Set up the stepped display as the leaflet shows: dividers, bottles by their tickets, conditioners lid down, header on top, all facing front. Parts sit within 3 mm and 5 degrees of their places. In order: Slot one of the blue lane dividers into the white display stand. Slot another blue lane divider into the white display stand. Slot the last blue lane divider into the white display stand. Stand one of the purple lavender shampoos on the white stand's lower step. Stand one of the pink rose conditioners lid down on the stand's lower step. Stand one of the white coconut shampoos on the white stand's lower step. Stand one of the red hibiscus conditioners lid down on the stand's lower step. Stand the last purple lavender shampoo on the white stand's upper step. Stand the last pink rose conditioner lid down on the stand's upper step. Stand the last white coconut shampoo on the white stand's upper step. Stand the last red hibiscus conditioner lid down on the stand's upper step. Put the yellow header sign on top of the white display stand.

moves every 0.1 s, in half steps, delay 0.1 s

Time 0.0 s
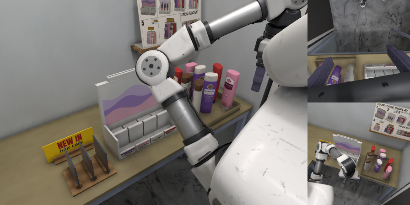C534 R580577390500600500432500427110e502562381

hold
R491504501
R480508501
R456520503500502500500e459522485
R430532504500504500500e435532467
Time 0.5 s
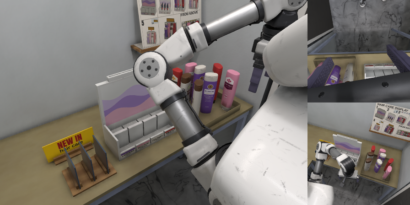C534 R576579390500600500431500427110e498565380

R407542504500504500500e417542448
R394546505500504500500e412546433
R389548506500504500500e411548422
R389550506500504500500e419548414
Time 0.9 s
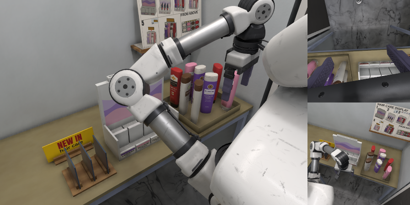C534 R556588391500600501429501429110e481574368

R390550504500504500500e428546407
R389550506499506502500e437546404
R389550506e448544404
R389550506499504502460e456536394
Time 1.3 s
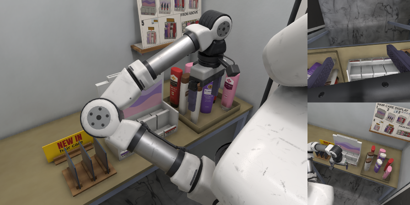C534 R537597391500600500427500432110e470581354

R389550506500504500460e468520384
R390550504500506500460e482504380
R390550504e494496385
R389548506499504502460e505482393
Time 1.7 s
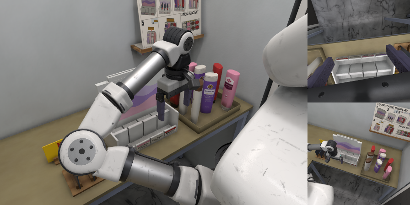C534 R512609392501600500425501434093e463586326

R387548505501504503460e515474403
R387550505502504501460e510492427
R389550506502504501460e503512452
R388550508500506500472e502510465
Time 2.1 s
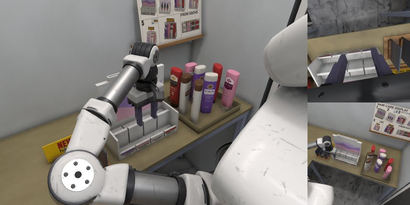C534 R492617393501600500423501436043e465584312

R388550508e501510475
R389548506501504503500
R391550506501504503500
R395552508500506500500
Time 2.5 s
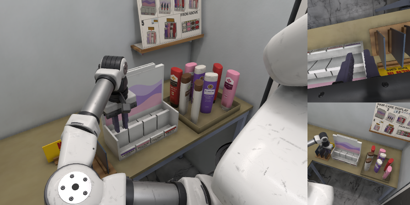C534 R470627394501600500421500439022e465587307

R410550507500504500500
R427546507
R451536505501502503500
R473528505
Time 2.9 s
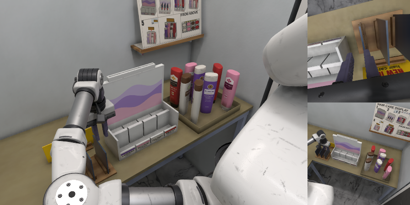C534 R452638395501600500419501441022e462596308

R489516502
hold
hold
hold
R503512497502500501500
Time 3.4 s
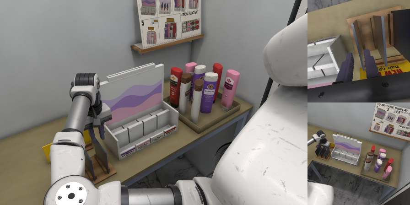C534 R451640395501600500419500441022e462597307

R507524494
R507538494502500501500
R503542497
R503540499
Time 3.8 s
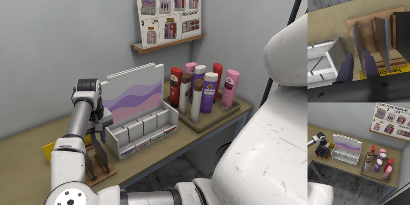C534 R452646394500600501419501442022e462601305

R500528500
R500514500
hold
hold
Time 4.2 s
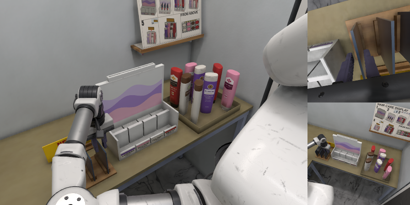C534 R452650394500600501419501441022e462603305

R500500500500500500496
hold
hold
R500500500500500500496
R500500500500500500496
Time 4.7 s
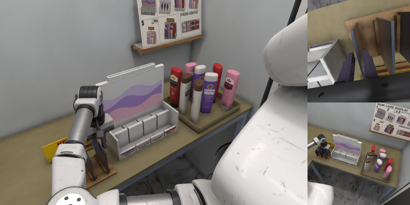C534 R452650394500600501419501441015e462603305

R500500500500500500496
R500500500500500500496
R500500500500500500497
hold
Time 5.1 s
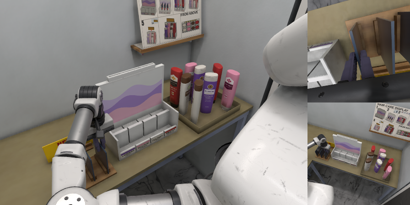C534 R452650394500600501419501441007e462603305

R500500500500500500497
hold
hold
R505498504
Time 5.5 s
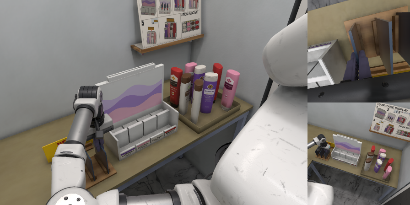C534 R451650394499600501419500441004e462602305

R505488504
R506470502503500497506
R504438501
R506412502
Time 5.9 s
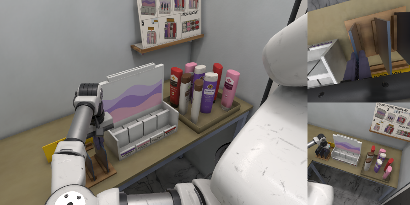C534 R451647394499600501419499442004e462601305

R507394505
R512390509
R527404521
R544426536
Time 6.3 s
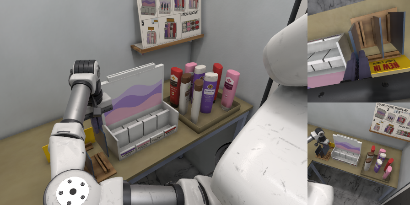C534 R453626395500600502419501441004e463592307

R563454553
R577476567
R588494573
R591504576e507478573
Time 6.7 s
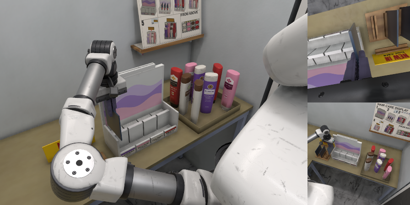C534 R468618408500600501419501441004e464584321

R593506577
R593506577
R591506576
R591506576
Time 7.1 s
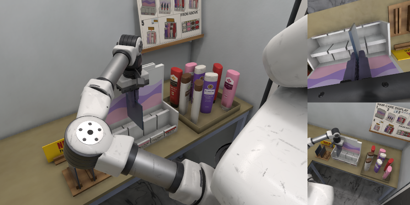C534 R484619421500600501419501441004e466581333

R589506576
R584508572
R569514562
R552520549
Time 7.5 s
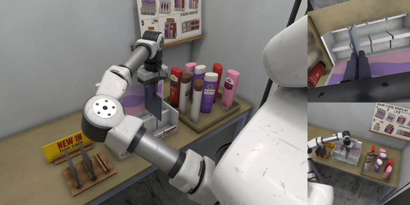C534 R502621436500600501419501441004e470579351

R529522532
R511520517
R500512506
hold
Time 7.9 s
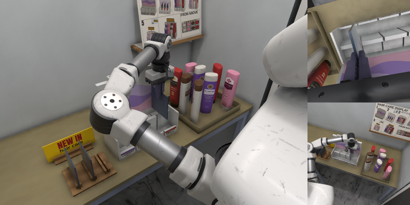C534 R507625442500600501419501441004e473580359

hold
hold
R499502502
R497504503
R496506505
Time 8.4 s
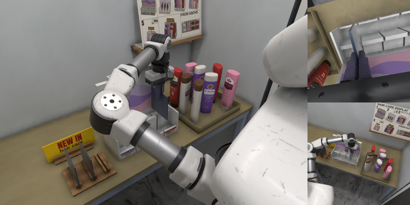C534 R507625442500600501419501441004e473581359

R495508507
R495508507
R495510509
R493510508
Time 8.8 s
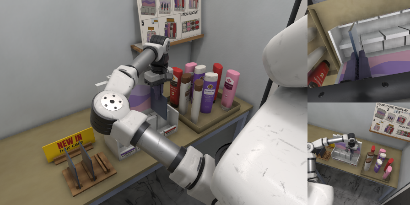C534 R506627443500600501419501442004e473582360

R493510508
R496512505
R499516502
R499524502
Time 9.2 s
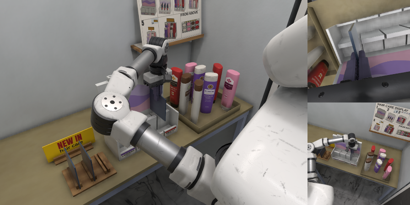C534 R505629445500600501419501442004e473583361

R499536502
R497552501
R497562501
R497566501
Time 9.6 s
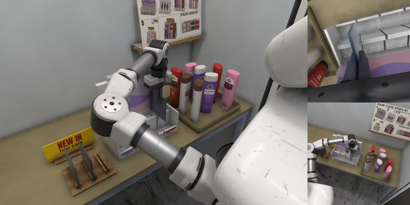C534 R505633445500600502419501442003e472585361

R499568502498500499506
R499578502e491526501
R497588503
R497568501
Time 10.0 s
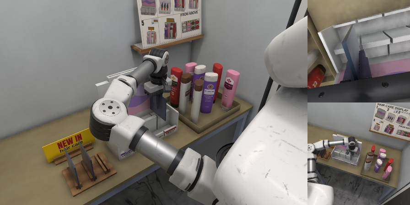C534 R505641445500600502419501442004e471588361

R498562499
R498564499
R498568499
R497508508498500499500
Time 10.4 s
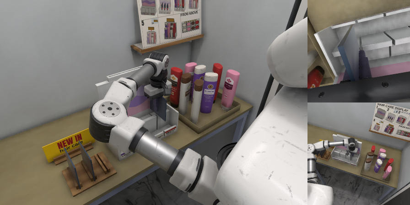C534 R505643445500600503419502441004e470589361

hold
hold
hold
R496508505
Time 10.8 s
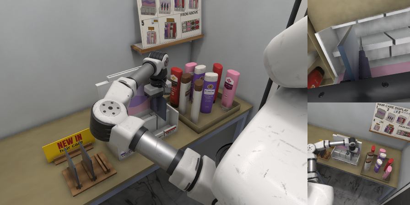C534 R505643445501600501419501441004e471589362

R497506503
hold
R497504501
R498502499
R500500500500500500500
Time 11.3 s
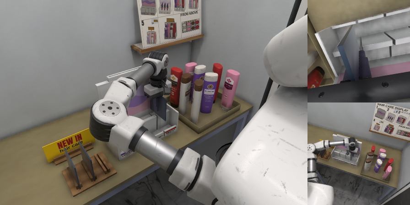C534 R505643445501600502419501441004e471589362

hold
hold
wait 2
R499502502500500500514
R499502502500500500506
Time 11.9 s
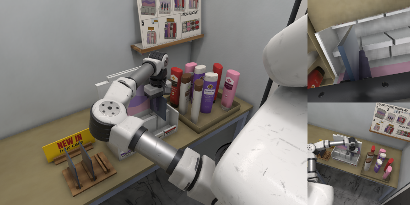C534 R505643445501600501419501441004e471589362

hold
hold
R500496500500500500496
R501486498502500501500
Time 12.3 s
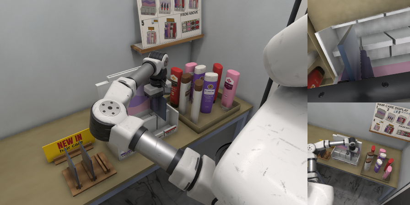C534 R505643445501600501419501441009e471589362

R499472497
R500458496
R501450498
R503448499499500502496
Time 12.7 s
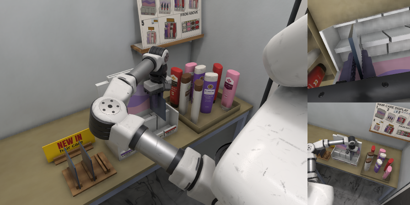C534 R505636445500600502419502441014e471586361

R502454501
R500466500
R500480500500500500506
R500492500500500500515
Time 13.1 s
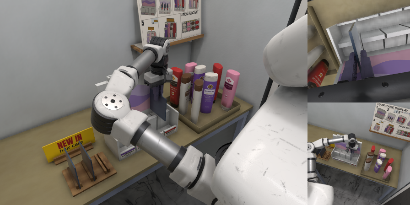C534 R505628445500600502419501441009e473582361

R500498500
R500500500500500500497
R500500500500500500496
R500500500500500500496
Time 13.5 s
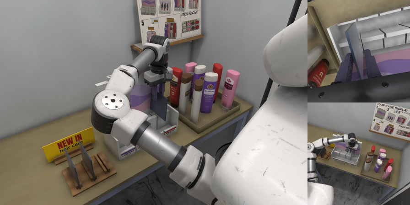C534 R505627445500600502419501441025e473582361

hold
R500500500500500500497
R500500500500500500497
R500500500500500500496
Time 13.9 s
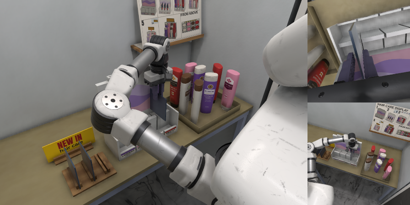C534 R505627445500600502419501441021e473582361

R500500500500500500496
hold
hold
hold
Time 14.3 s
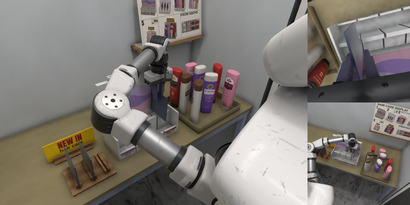C534 R505627445500600502419501441021e473582361

hold
R500500500500500500497
hold
R500500500500500500497
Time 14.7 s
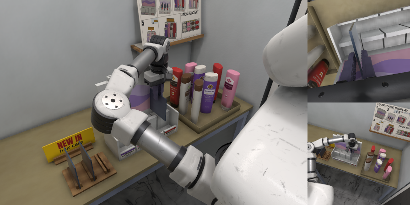C534 R505627445500600502419501441017e473582361

R500500500500500500497
R500502500500500500497
R500502500500500500497
R500500500500500500497
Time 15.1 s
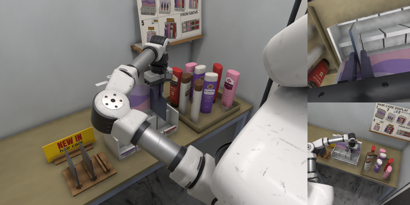C534 R505628445500600502419501442010e473582361

R501494498
R501488496500500500497
R501486492
R500486489
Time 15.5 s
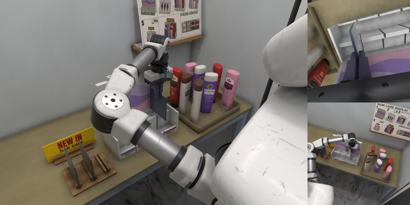C534 R506626444499600502419501442004e473581360

R499490487500500500506
R498494489
R498500493
hold
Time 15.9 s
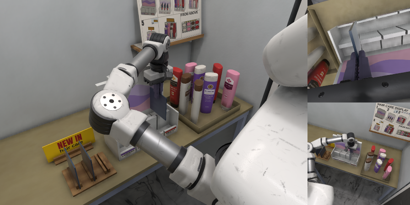C534 R505624442499600502419501441004e473580359

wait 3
R500500500500500500506
hold
hold
R497502501
R497504503502500501500
R495508507
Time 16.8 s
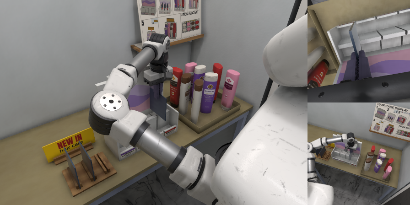C534 R505625442499600502419501442003e473580359

R495510507
R497512508500502500500
R499514504
R499518502
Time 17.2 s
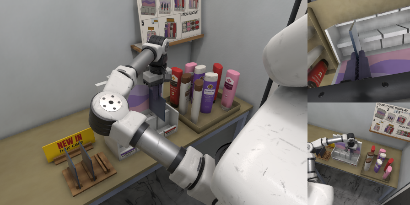C534 R504627443499600503418501442003e472581359

R500524500
R500532500
R500540500
R499544502
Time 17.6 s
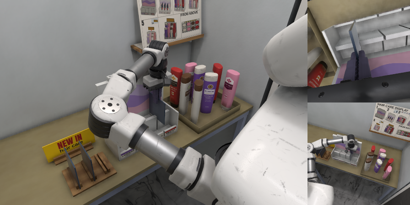C534 R504633444499600503418501442003e471584359

R500544500
R500544500
R500544500
R500542500
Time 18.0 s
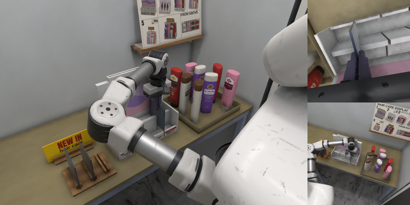C534 R504642444499600503418501442003e470588359

R500540500
R500530500
R500520500
hold
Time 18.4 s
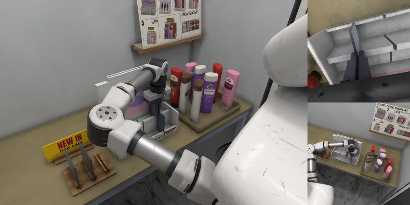C534 R504649444499600503418501442003e469591360

hold
R500500500
hold
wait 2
R499500502500500500515
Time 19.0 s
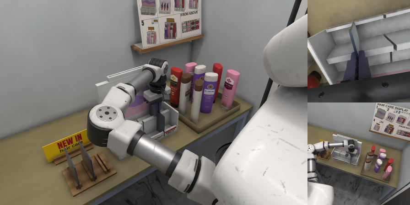C534 R504649444499600503418501442003e469592360

R499500502500500500512
hold
hold
hold
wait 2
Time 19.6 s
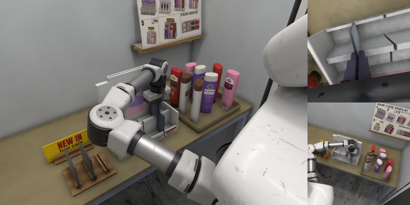C534 R504649444499600503418501442003e469592360

hold
hold
hold
hold
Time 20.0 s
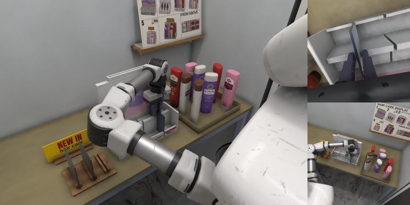C534 R504649444499600503418501442015e469592360

R501490498502500501500
R499478497
R497456497502500501500
R494440493
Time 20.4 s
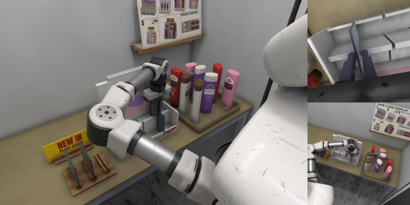C534 R504646444499600504418501442015e469591359

R481440482
R463456467
R438476447
R421490430
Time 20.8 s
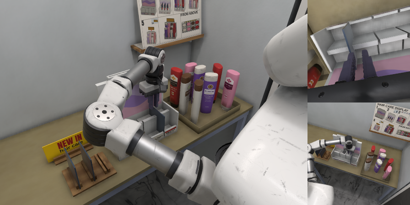C534 R497635437499600504418501442015e468586351

R410500422
R408502419
R408502419
R408500419
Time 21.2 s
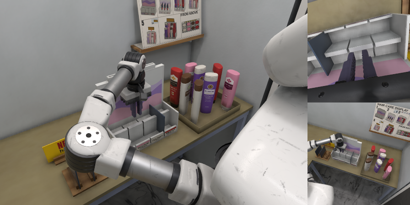C534 R479635421499600504418501442015e463588332

R410500420498500499500
R410502420498500499507
R408502419
R408502419498498499500
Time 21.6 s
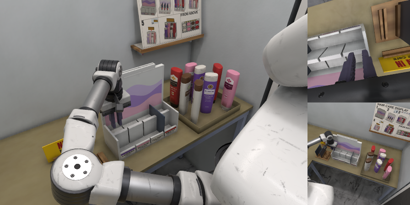C534 R463635407499600504418502442015e462591319

R410500422
R415502424
R426508434498500499500
R441514446
